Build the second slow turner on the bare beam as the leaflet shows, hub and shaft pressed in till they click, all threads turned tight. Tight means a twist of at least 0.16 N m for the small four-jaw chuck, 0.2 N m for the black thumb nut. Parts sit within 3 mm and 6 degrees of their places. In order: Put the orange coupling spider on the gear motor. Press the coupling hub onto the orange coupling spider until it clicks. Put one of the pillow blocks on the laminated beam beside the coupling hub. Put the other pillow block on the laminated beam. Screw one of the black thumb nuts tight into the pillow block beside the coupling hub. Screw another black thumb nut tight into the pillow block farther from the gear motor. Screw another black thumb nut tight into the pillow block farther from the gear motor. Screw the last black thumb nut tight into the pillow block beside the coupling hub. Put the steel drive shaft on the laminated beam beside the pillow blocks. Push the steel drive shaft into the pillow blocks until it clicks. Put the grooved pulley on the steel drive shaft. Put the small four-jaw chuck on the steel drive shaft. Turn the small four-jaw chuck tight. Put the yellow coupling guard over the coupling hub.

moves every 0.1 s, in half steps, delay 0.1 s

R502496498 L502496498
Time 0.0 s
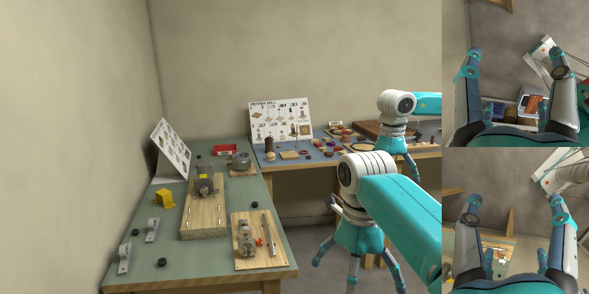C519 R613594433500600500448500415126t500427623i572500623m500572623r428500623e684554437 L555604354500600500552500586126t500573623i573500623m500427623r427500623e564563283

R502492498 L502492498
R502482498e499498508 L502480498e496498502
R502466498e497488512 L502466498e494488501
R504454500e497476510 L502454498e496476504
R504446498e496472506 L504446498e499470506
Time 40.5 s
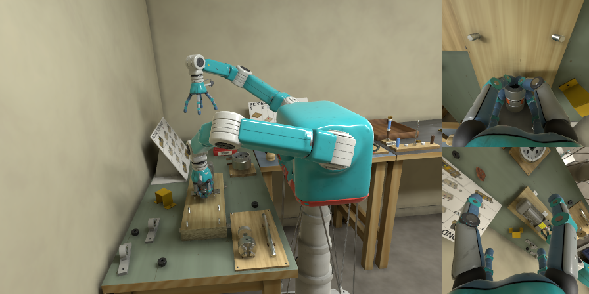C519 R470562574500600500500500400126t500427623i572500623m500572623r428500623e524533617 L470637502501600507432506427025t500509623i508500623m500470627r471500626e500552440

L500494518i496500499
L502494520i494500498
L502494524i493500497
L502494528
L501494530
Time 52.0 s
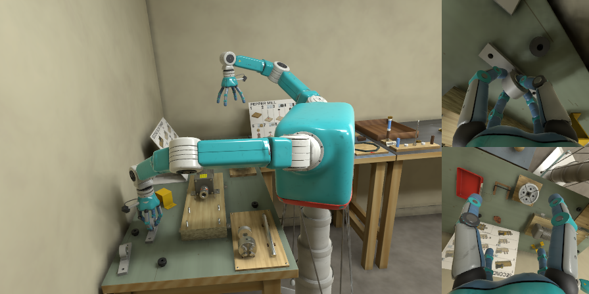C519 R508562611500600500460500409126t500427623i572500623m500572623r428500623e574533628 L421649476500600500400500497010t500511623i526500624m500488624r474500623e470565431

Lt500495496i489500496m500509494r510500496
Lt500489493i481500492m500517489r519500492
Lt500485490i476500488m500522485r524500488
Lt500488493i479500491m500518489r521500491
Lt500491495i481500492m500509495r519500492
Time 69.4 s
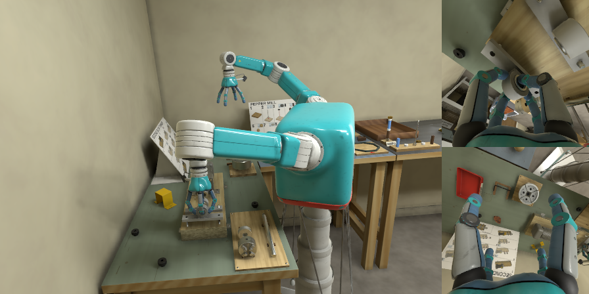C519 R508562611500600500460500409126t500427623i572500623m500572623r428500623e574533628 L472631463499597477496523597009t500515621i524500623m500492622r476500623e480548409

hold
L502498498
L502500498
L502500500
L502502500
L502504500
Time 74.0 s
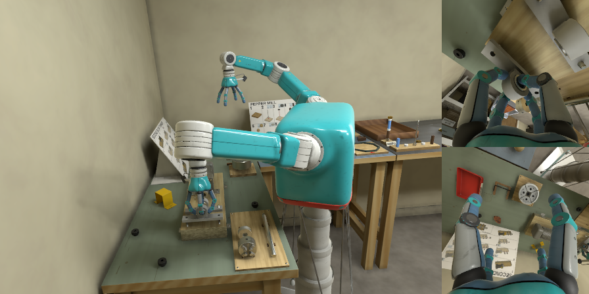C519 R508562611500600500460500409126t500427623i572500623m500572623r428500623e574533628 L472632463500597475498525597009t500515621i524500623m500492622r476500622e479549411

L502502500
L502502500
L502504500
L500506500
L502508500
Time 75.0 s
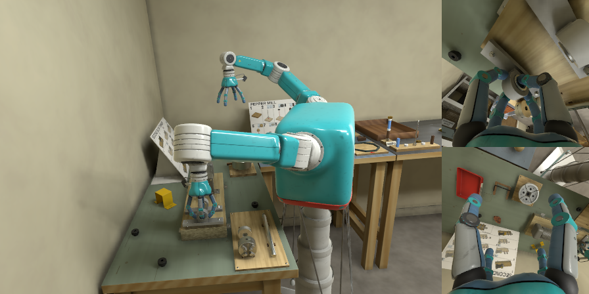C519 R508562611500600500460500409126t500427623i572500623m500572623r428500623e574533628 L472636463500597475497525597009t500515621i524500623m500492622r476500623e478551411

L502504500
L502502500
L502504500
L502496500
hold
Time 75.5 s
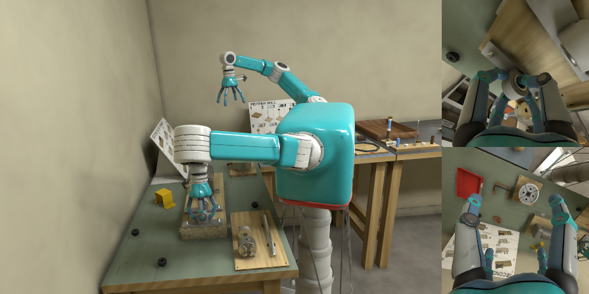C519 R508562611500600500460500409126t500427623i572500623m500572623r428500623e574533628 L472638463500597475497525597009t500514621i524500623m500492622r476500623e477552412

hold
hold
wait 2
Lt500506499i505500500m500496500r495500500
Lt500505498i504500499r496500499
Lt500506498i504500499r496500499
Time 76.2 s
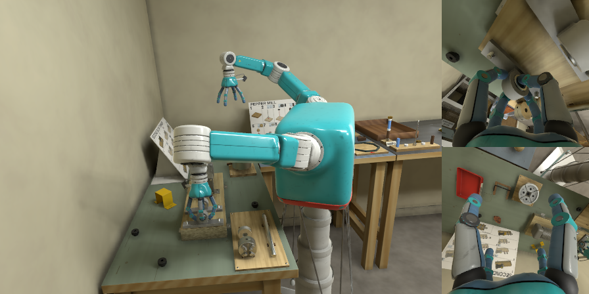C519 R508562611500600500460500409126t500427623i572500623m500572623r428500623e574533628 L472637463500597475497525597011t500516620i526500623m500491621r474500623e477552412

Lt500509500i504500499m500496500r495500499
Lt500509502i507500501m500496500r493500501
Lm500496500
Lt500502502m500496500r497500501
Lt500502501m500496499
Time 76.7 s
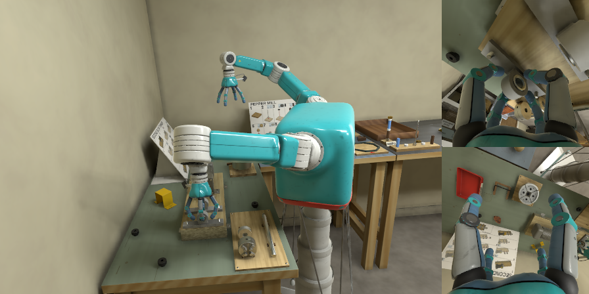C519 R508562611500600500460500409126t500427623i572500623m500572623r428500623e574533628 L472637463500597475498525597029t500528621i533500623m500485622r467500623e477552412

Lt500502501m500496499r499500500
Lt500503501m500495500
Lt500502501m500493501
Lt500502501m500493501
L500496500t500498501i496500500m500493502r503500500
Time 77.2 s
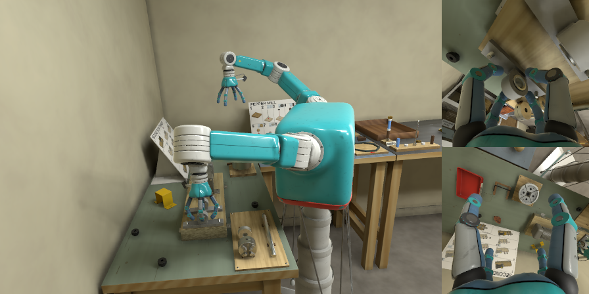C519 R508562611500600500460500409126t500427623i572500623m500572623r428500623e574533628 L472637463500597475498525597038t500530622i534500623m500479621r466500623e477552412

L498478500r504500500
L490456501500504498500t500497500i496500500r504500500
L464444503504514498500i496500500r504500500
L433446506508524499500t500497499i497500499m500504499
L405464510510532497500t500490497i487500496m500514495r513500496
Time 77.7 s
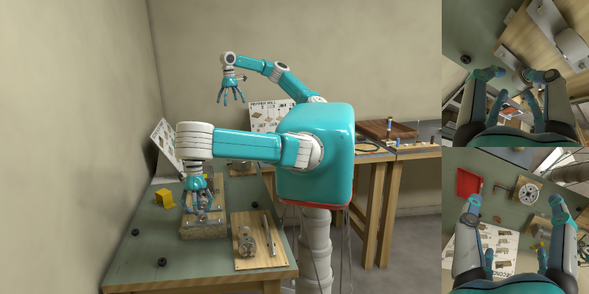C519 R508562611500600500460500409126t500427623i572500623m500572623r428500623e574533628 L466629464499597477504523597042t500528623i529500623m500472623r470500623e479549410

L385482512510540497500t500498500i497500500m500504499r503500500
L378494514512542497500t500503501i502500501m500495501r499500501e484514525
L378496514514544497500i505500502
L377498512514544497500
L379502512512544497500
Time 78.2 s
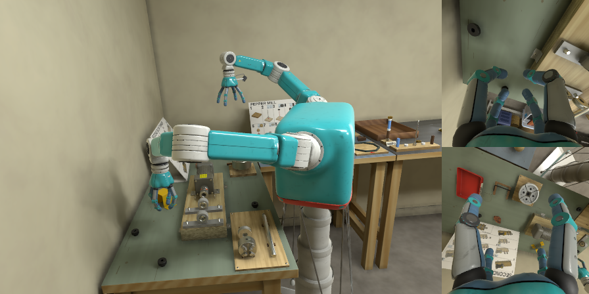C519 R508562611500600500460500409126t500427623i572500623m500572623r428500623e574533628 L437625467496599488536513592038t500526623i526500622m500475622r474500623e477551414

L387514512512540499500
L399526511512536499500
L423546508508528499500
L449564506506520501500
L474564504
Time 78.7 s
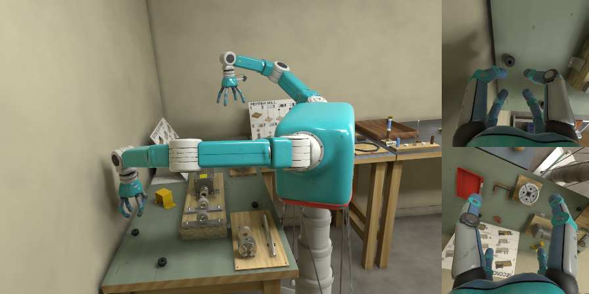C519 R508562611500600500460500409126t500427623i572500623m500572623r428500623e574533628 L407633471497600500567502575041t500527623i527500623m500472623r473500623e470565430

L490548501500504502500
L498526500
L502508500
L502500498
hold
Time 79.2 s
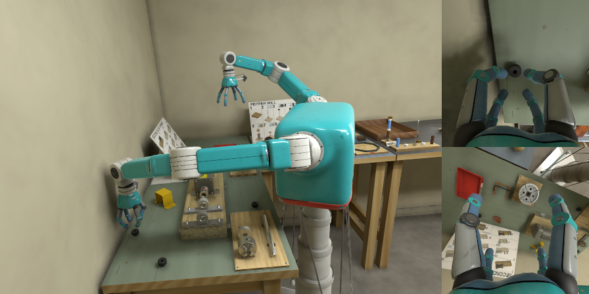C519 R508562611500600500460500409126t500427623i572500623m500572623r428500623e574533628 L405643471496600500569502572041t500527623i527500623m500472623r473500623e469573435

hold
hold
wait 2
L502512502502500500500
L502530504
L500540504
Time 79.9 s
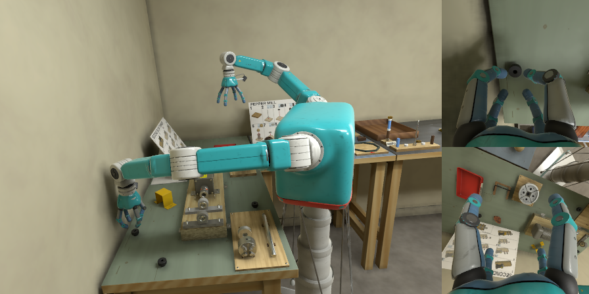C519 R508562611500600500460500409126t500427623i572500623m500572623r428500623e574533628 L405644471496600501569502572041t500527623i527500623m500472623r473500623e469573435

L498538502
L500532500
L500520500
L502510500
hold
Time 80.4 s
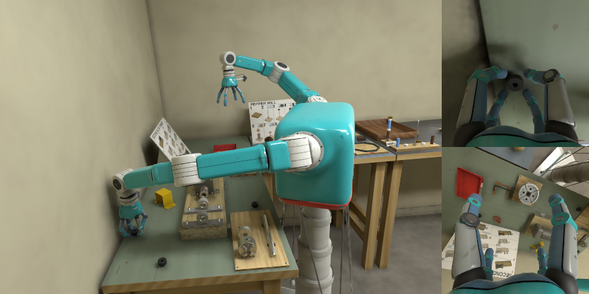C519 R508562611500600500460500409126t500427623i572500623m500572623r428500623e574533628 L404654472496600501569502572041t500527623i527500623m500472623r473500623e469580439

hold
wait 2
Lt500496500i497500500m500503500r504500500
Lt500489500i489500500m500511500r511500500
Lt500488500i489500500r511500500
Lt500495500i490500500m500511500
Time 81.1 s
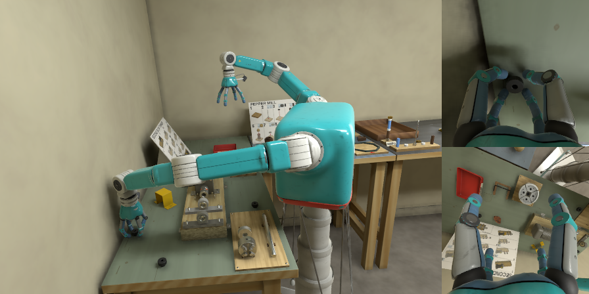C519 R508562611500600500460500409126t500427623i572500623m500572623r428500623e574533628 L404654472496600501569502572038t500525623i526500623m500474623r475500623e469580439

Li497500500m500501500r505500500
Lt500494497i492500496m500509496r509500496
Lt500487493i483500490m500517490r518500490
Lt500482490i476500485m500524485r524500485
Lm500523486
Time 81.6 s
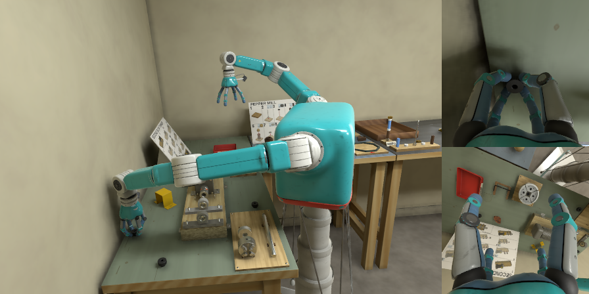C519 R508562611500600500460500409126t500427623i572500623m500572623r428500623e574533628 L404654472496600501569502572022t500517623i518500623m500481623r483500623e469580439

Li477500487m500523487
hold
hold
L500476500
L502454500
L506430499
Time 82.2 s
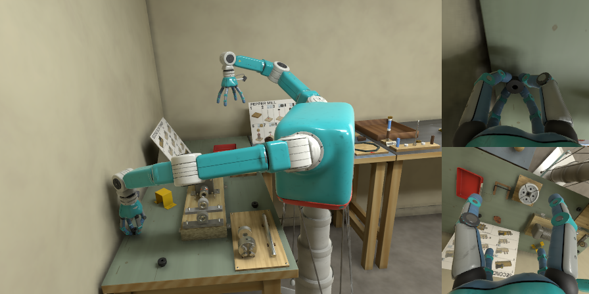C519 R508562611500600500460500409126t500427623i572500623m500572623r428500623e574533628 L404651472496600501569502572021t500516622i518500622m500482622r483500623e469579438

L514416499
L536408505e508430456
L563416511
L591440514
L607468515
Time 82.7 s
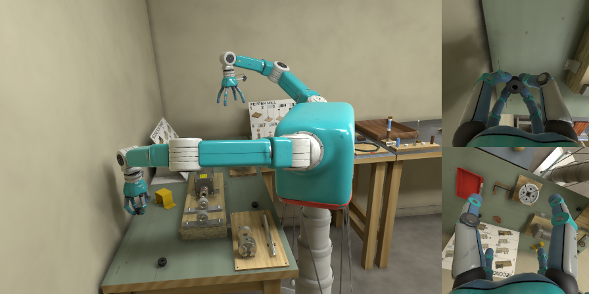C519 R508562611500600500460500409126t500427623i572500623m500572623r428500623e574533628 L414630474495600501569502572021t500516622i518500622m500482622r483500623e470564428

L615484518
L617492520
L617494520500500500500
L617494518e516474479
L617492518
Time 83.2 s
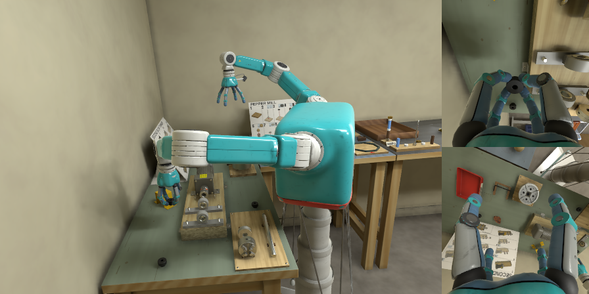C519 R508562611500600500460500409126t500427623i572500623m500572623r428500623e574533628 L445627479495600502569502573021t500516622i518500622m500482622r483500623e476554414

L617492520
L615494520
L609496519498500500500
L597500516
L579504513
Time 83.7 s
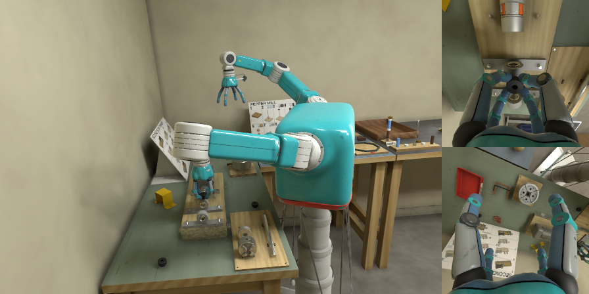C519 R508562611500600500460500409126t500427623i572500623m500572623r428500623e574533628 L475627484495600501569503572021t500516622i518500622m500482622r483500623e477550414

L555512509e492498519
L532514505e494498518
L516510503e495500508
hold
hold
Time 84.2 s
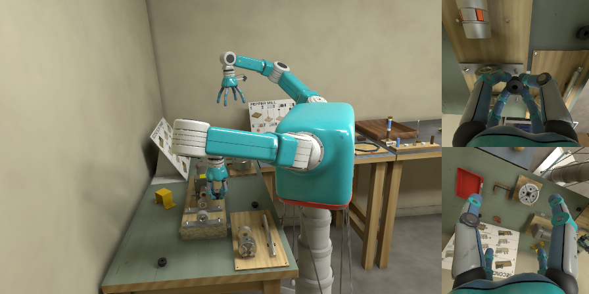C519 R508562611500600500460500409126t500427623i572500623m500572623r428500623e574533628 L486630485496600501569502573021t500516622i518500622m500482622r483500623e476549418

hold
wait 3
L502502500
L502512500t500484492i478501487m500522488r523501486
L502518500i478501487r523501486
L504518500i477501487r523501486
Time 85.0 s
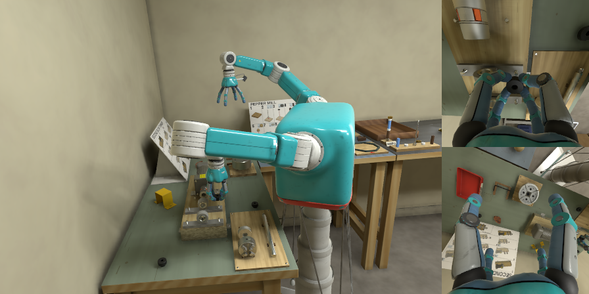C519 R508562611500600500460500409126t500427623i572500623m500572623r428500623e574533628 L486632486496600501569502573021t500516623i518500622m500482622r483500623e475550419

L502514502t500484491i477501487r523501486
L502512500i478501487r523501486
L502510498i478501487r523501486
L502506498i478501487r523501486
L502502500i478501487r523501485
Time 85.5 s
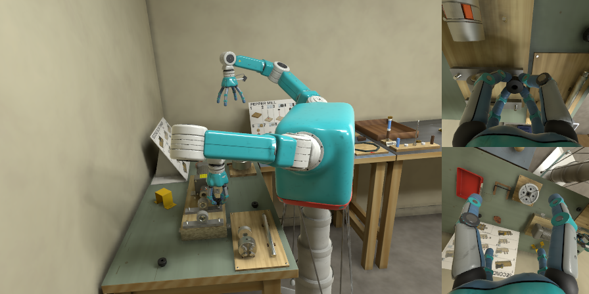C519 R508562611500600500460500409126t500427623i572500623m500572623r428500623e574533628 L486636486496600501569502573021t500516623i518500622m500482622r483500623e474553420

L500502500i478501487r523501485
L500502500i477501487r523501486
L502502500i477502487r523501486
L502502500i477502487r523502486
L502502498i478502487r523502486
